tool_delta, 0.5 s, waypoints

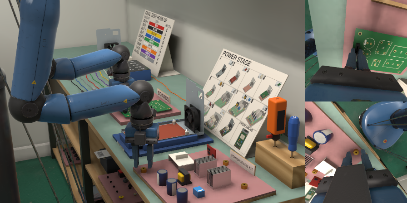R -47 659 1321, 0 100 0, -99 0 15, 31. L -138 666 1829, 0 100 0, 92 0 39, 10. Base. Camera 704, -1 33 94, 100 3 0

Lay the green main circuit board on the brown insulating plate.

L499500476500500500490 B500500500
